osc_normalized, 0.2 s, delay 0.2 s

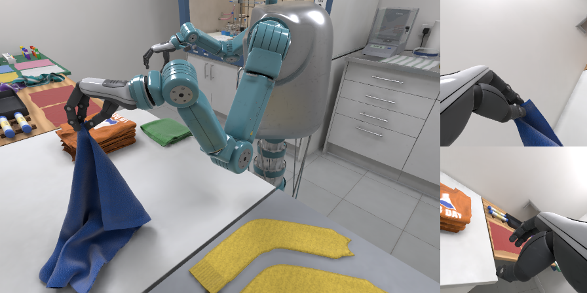R 558 -150 1042, 35 13 -93, 87 31 37, 50, tips 15 14 124, 21 79 125, 4 79 125. L 420 552 1129, 63 18 -76, -73 -18 -65, 0, tips 16 -36 126, 22 -50 126, 3 -47 125. Base. Camera 66 955 1364, 14 -83 -54, -99 -17 0

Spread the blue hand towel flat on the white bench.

[0.000, 0.000, 0.000, 0.000, 0.000, 0.000, -0.05, 0.000, 0.000, 0.000, 0.000, 0.000, 0.000, 0.000, 0.000, 0.000, -0.001, -0.005, 0.010, -0.008, -0.010, 0.004, 1.00, 0.000, 0.000, 0.000, 0.000, 0.000, 0.000, 0.000, 0.000, 0.000, 0.000, 0.000, 0.000]
